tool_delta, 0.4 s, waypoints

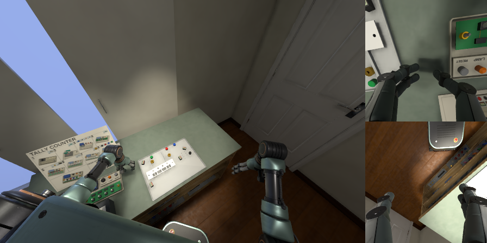R 346 651 246, 0 100 0, -97 0 23, 126, tips 0 -75 146, 12 74 147, -12 74 147. L -372 824 345, 2 100 0, -95 2 -30, 27, tips 0 23 146, 12 -22 147, -12 -21 147. Base. Head 14 46. Camera 1664, 0 72 69, 100 0 0

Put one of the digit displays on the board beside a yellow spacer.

R500500500500500500500 L460405507498500536500t500500500i500500500m500500500 B500500500
